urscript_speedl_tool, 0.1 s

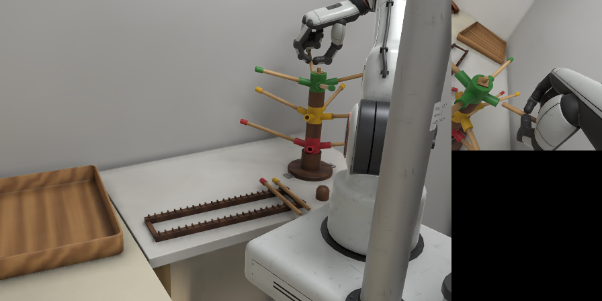R 243 334 1381, -25 97 6, -97 -25 -7, 0, tips 25 53 155, 26 78 157, 9 64 90, -14 61 80, -31 59 72. Base. Camera 617, 1 40 92, 100 -2 0

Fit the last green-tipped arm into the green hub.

speedl(in_tool([0.004, 0.000, 0.006, -0.01, 0.01, -0.04]), a=5)
rq_move(255)
set_thumb([0.000, 0.000, 0.000])
set_index([0.000, 0.000, 0.000])
set_middle([0.000, 0.000, 0.000])
set_ring([0.000, 0.000, 0.000])
set_little([0.000, 0.000, 0.000])
set_base([0.000, 0.000, 0.00])
